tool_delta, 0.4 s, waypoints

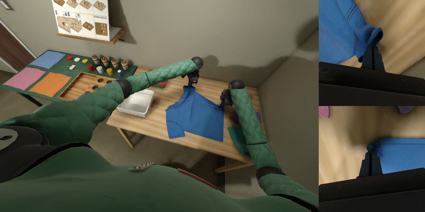R 469 777 514, 0 100 0, -5 0 -100, 3. L 235 727 666, 0 100 0, -13 0 99, 3. Base. Camera 1603, 0 84 55, 100 0 0

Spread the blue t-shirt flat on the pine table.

R501499500500500500497 L502501502501500503497 B500500500
